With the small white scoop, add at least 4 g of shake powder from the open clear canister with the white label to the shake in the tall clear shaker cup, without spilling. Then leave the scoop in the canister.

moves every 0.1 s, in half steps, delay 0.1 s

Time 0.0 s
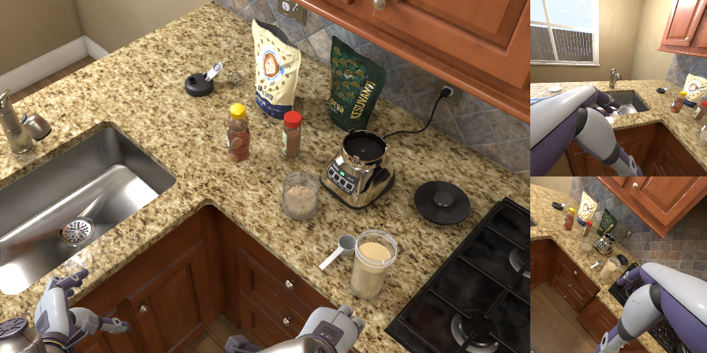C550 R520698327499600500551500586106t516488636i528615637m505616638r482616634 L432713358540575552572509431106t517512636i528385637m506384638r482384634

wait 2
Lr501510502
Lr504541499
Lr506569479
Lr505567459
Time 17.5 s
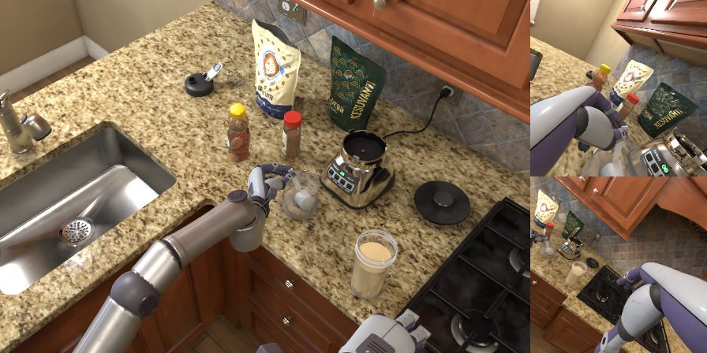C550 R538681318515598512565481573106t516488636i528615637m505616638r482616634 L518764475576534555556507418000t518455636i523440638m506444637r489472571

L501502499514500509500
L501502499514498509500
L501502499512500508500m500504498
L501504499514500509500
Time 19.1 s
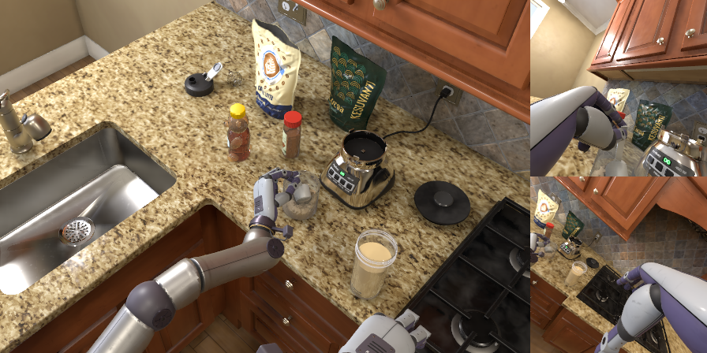C550 R538681318515598512565481573106t516488636i528615637m506616638r482616634 L522762468567527569546558433000t517454636i523440638m506447635r489472571

L520480468521508516500
L521474464520510519500t496477489i498522490m500502499
L523478466522510524500t496483493i499518492m500500501
L520484471526508525500
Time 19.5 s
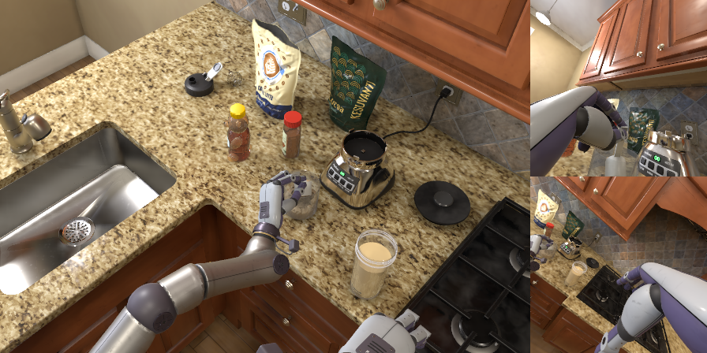C550 R538681318515598512565481573106t516488636i528615637m506616638r482616634 L527758461567526570533574441000t516454636i523441638m505445636r489472571

L517490474526508525500
L518486475526506525500t498481492i499518492m500503499
L517478477527504524500t499483493i499517493
L518476478527502524500i499516493
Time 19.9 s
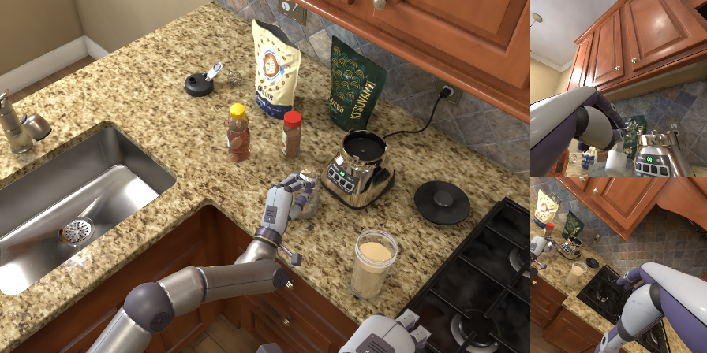C550 R538681318515598512565481573106t516488636i528615637m506616638r482616634 L531755455565525571514588456000t513454636i523442638m505444638r489472571

L516476479524502524500t503483493m500505497
L513480482522502521500t506483494i499513494m500510494
L508484488516500515500t509481493i499508497
L505492493509500510500
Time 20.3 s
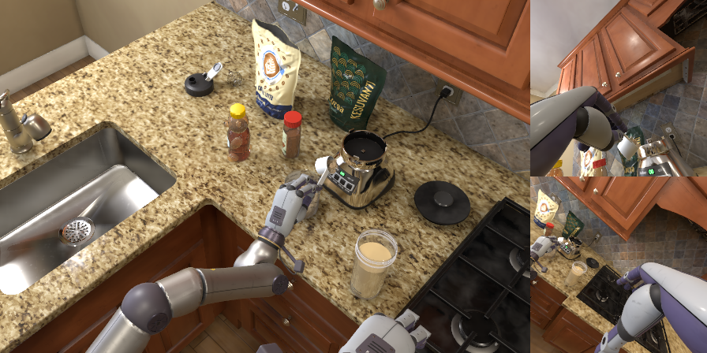C550 R538681318515598512565481573106t516488636i528615637m505616638r482616634 L534750451562523575498596472000t510453635i523447636m506443638r489472571

L501496499t509479492m500511494
hold
Lt508478491i499511495m500512493
hold
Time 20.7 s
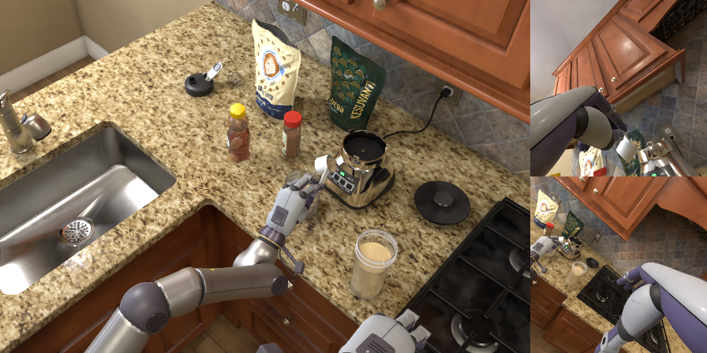C550 R538681318515598512565481573106t516488636i528615637m506616638r482616634 L534749451561523576495597475000t511453635i523445637m505443638r489472571

hold
Lt508477490i499512495m500513493
Lt509476489m500514492
Li499513494
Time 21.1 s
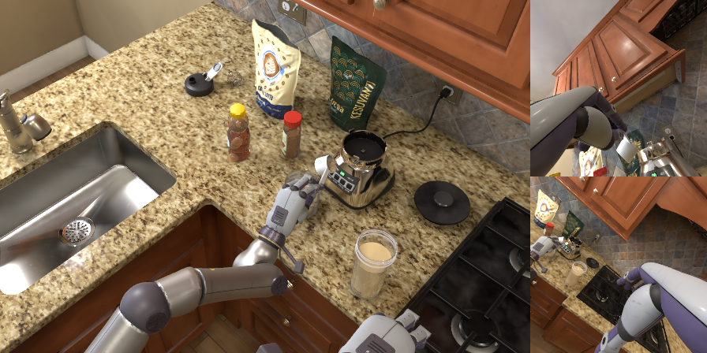C550 R538681318515598512565481573106t516488636i528615637m506616638r482616634 L534749451561523576495597474000t511452635i523445637m506443638r489472571

Lt509475489
hold
Lt509474488i499513494
Lm500515491
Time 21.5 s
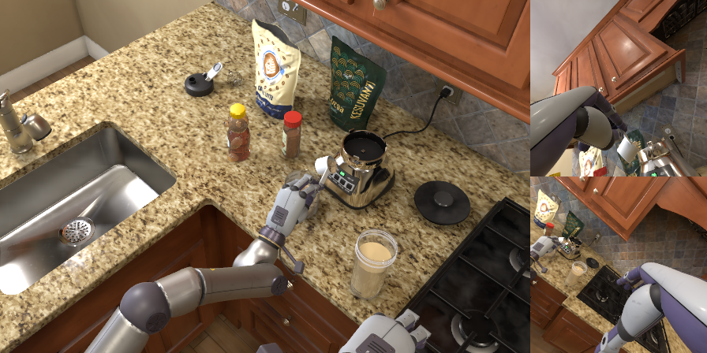C550 R538681318515598512565481573106t516488636i528615637m505616638r482616634 L534749451561523575495597474000t511452635i523445637m505443638r489472571

Lt509473488i499514494
hold
hold
Lt509472487i499515493m500516491
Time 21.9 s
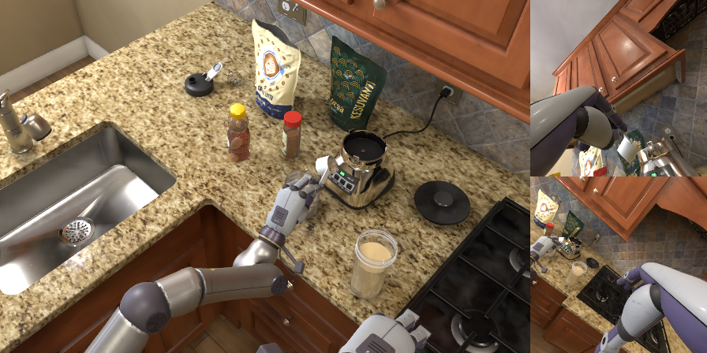C550 R538681318515598512565481573106t516488636i528615637m505616638r482616634 L534749451561523575495597474000t511452635i523445637m505443638r489472571

hold
hold
hold
hold
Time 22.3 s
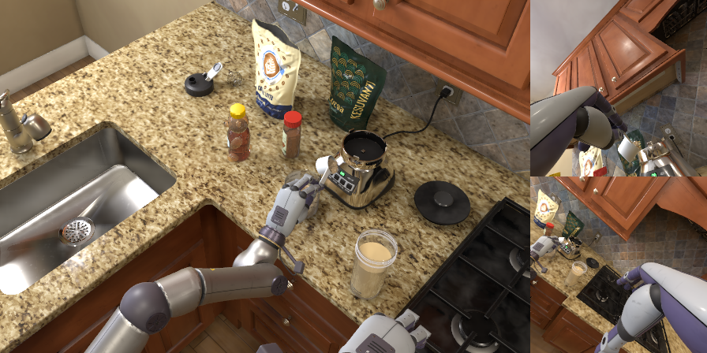C550 R538681318515598512565481573106t516488636i528615637m505616638r482616634 L534749451561523576495597474000t510452635i523446637m505443638r489472571

hold
hold
hold
hold
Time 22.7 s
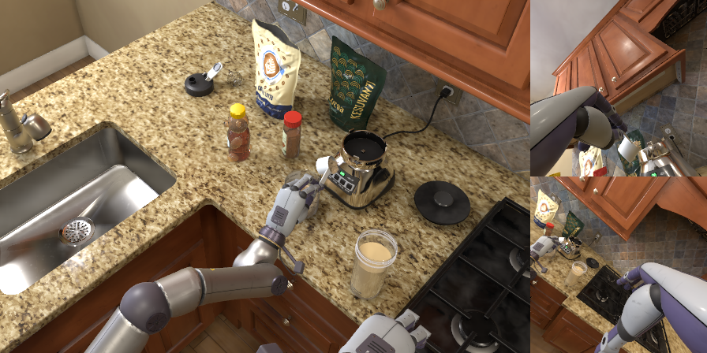C550 R538681318515598512565481573106t516488636i528615637m505616638r482616634 L534749451561523576495597474000t510452635i523446637m505443638r489472571

hold
hold
hold
hold
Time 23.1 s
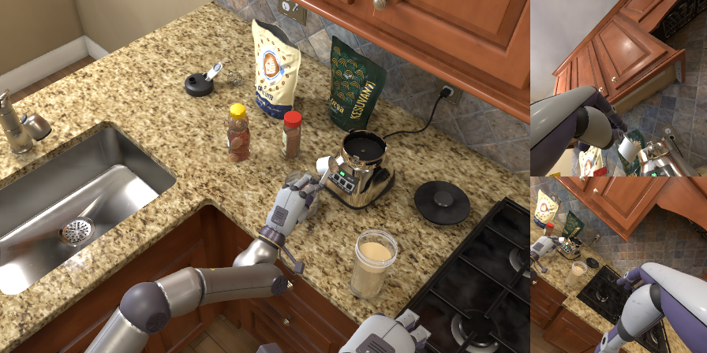C550 R538681318515598512565481573106t516488636i528615637m505616638r482616634 L534749451561523576495597474000t510452635i523446637m506442639r489472571

hold
hold
hold
hold
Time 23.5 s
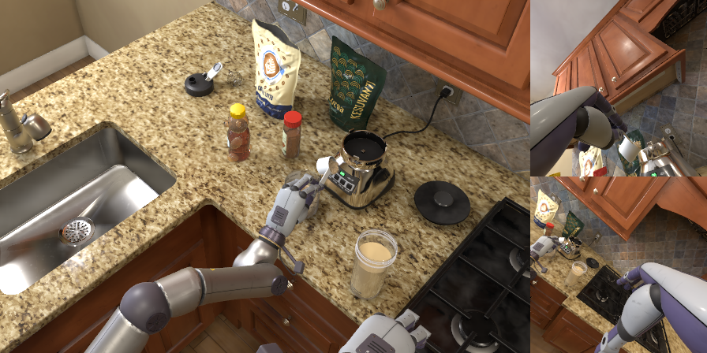C550 R538681318515598512565481573106t516488636i528615637m506616638r482616634 L534749451561523576495597474000t510451635i523446637m506442639r489472571

hold
hold
hold
hold
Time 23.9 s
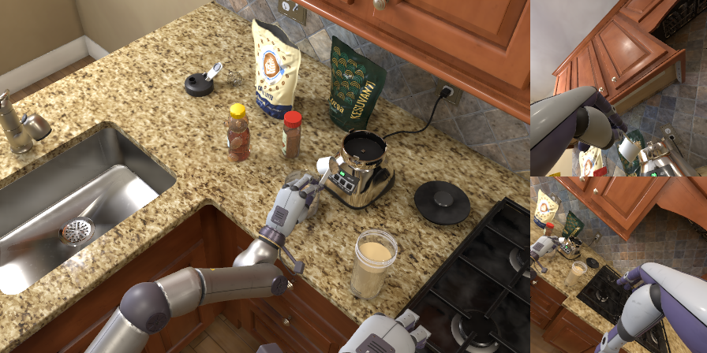C550 R538681318515598512565481573106t516488636i528615637m506616638r482616634 L534749451561523576495597474000t510451635i523446637m505442639r489472571

hold
hold
hold
hold
